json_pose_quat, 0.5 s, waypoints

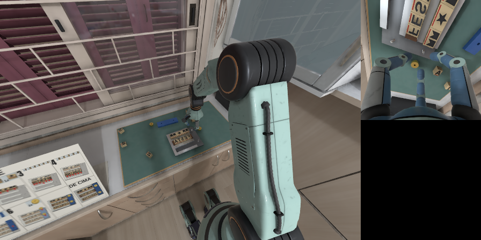R 454 -87 91, -1 0 -100, 99 -14 -1, 43, tips 0 -30 147, 26 15 147, -25 14 147. Base. Camera 49 179 685, 60 -26 -75, -40 -92 0
{"arm": {"position": [0.454, -0.087, 0.091], "rotation": [0.004, -0.756, -0.655, 0.003], "gripper": 0.043, "thumb": [0.000, -0.030, 0.147], "index": [0.026, 0.015, 0.147], "middle": [-0.025, 0.014, 0.147]}, "base": [0.000, 0.000, 0.000]}

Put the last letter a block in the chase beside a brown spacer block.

{"arm": {"position": [0.531, -0.127, 0.086], "rotation": [0.000, -0.389, -0.921, -0.001], "middle": [-0.026, 0.015, 0.146]}}
